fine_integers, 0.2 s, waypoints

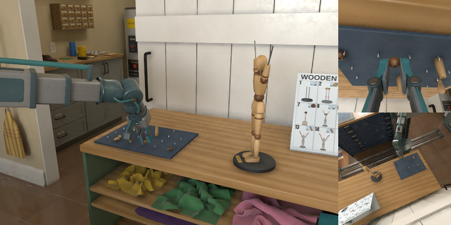R 636 -322 54, 48 8 -87, -17 99 0, 15. Base. Camera -230 -880 474, 84 45 -30, 46 -89 -2
63645,-32223,5365,-2218,26277,531,1489,0,0,0

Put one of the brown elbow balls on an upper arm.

65507,-35656,9465,-2214,26075,605,0,2,-47,0
